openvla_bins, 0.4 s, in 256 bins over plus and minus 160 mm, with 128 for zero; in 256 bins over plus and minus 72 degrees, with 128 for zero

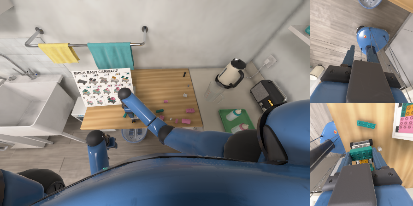R -168 66 812, 0 51 86, -3 -86 51, 63. L -271 276 700, 0 51 86, 98 -15 9, 40. Base. Head -10 59. Camera 833, 0 -51 -86

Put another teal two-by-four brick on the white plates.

130 135 140 128 128 128 143 128 128 128 128 128 128 110 128 128 128 128 128
